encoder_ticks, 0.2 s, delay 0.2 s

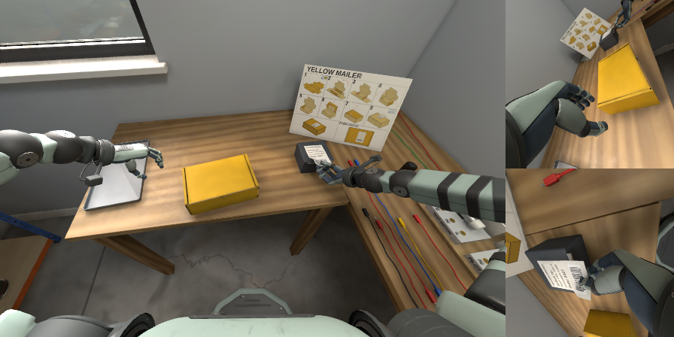R joints 118 59 26 106 1 4 98, 574 -266 83, 84 53 -8, -6 -4 -100, 0, tips 13 35 104, 17 44 105, 3 44 105, -11 38 102. L joints 153 67 21 108 30 -27 -86, 479 299 178, 2 -15 -99, -70 70 -12, 42, tips 12 -12 104, 17 -66 106, 3 -67 105, -10 -68 102. Torso joints 748. Base. Head -1 52. Camera 131 0 624, 62 -1 -79, -1 -100 0
3394,2718,2349,3259,2059,2096,3164,0,13,35,104,17,44,105,3,44,105,-11,38,102,3793,2814,2290,3271,2390,1735,1069,42,12,-12,104,17,-66,106,3,-67,105,-10,-68,102,748,0,0,2048,2041,2635

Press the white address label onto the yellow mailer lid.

3515,2683,2372,3357,2178,2124,3266,0,14,45,100,17,37,102,3,40,103,-11,38,102,3789,2812,2291,3268,2388,1734,1069,42,12,-12,104,18,-66,105,3,-67,105,-10,-67,102,748,0,0,2048,2042,2635
